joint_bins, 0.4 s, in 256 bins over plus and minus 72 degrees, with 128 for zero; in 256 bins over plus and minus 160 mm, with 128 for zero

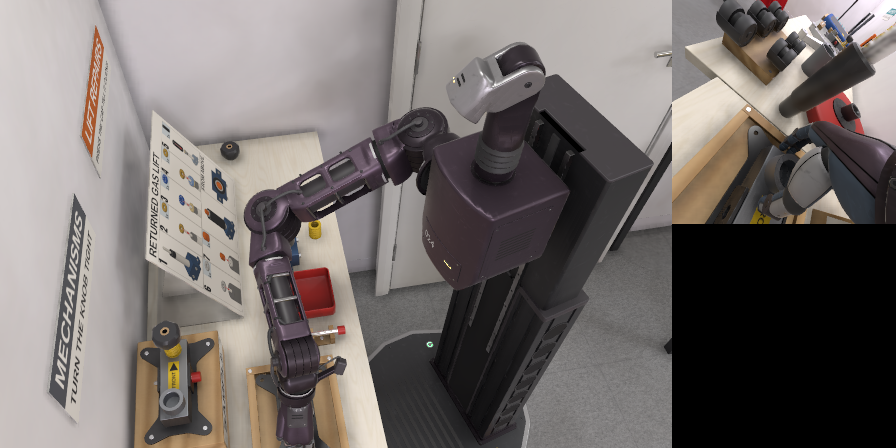R joints 69 12 -97 92 57 -58 16, 440 102 70, 1 -24 -97, 36 91 -22, 59, tips 13 4 104, 20 75 105, 5 75 106, -8 34 55, -18 32 50. Torso joints 680. Base. Camera 541 494 1190, -25 -57 -78, -91 42 -1

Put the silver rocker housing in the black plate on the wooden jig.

132 135 131 141 131 124 130 121 128 138 129 128 119 128 128 119 128 128 128 128 128 128 128 128 128 128 128
